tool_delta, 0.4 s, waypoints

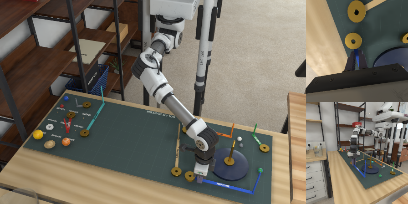R 187 1042 725, 0 100 -1, 29 1 96, 11. Base. Camera 1086, 0 66 75, 100 0 0

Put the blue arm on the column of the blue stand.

R445556358500500482489 B500500500
